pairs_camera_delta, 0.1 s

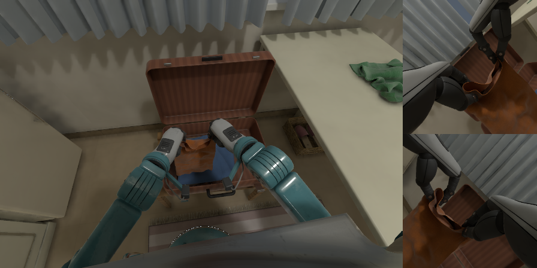R 36 8 534, -23 13 96, -45 -89 1, 0, tips 13 42 125, 21 50 126, 5 52 125. L -66 28 538, 10 9 99, -20 98 -6, 0, tips 16 -42 123, 22 -55 125, 5 -53 124. Base. Head -10 58. Camera 1252, 0 -53 -85

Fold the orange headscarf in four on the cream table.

R: position x=+1 y=+7 z=+2 rotation rx=-0.3 ry=+0.3 rz=-0.2 thumb thumb_x=+8 thumb_y=+40 thumb_z=-23 index index_x=-3 index_y=-27 index_z=-15 middle middle_x=+0 middle_y=-13 middle_z=-7 | L: position x=+1 y=+6 z=+2 rotation rx=-0.7 ry=+0.1 rz=-0.1 thumb thumb_x=+4 thumb_y=-33 thumb_z=-18 index index_x=-3 index_y=+25 index_z=-13 middle middle_x=+0 middle_y=+10 middle_z=-5 | base forward=+0 left=+0 turn_left=+0.0 | head pan=+0.0 tilt=-0.1
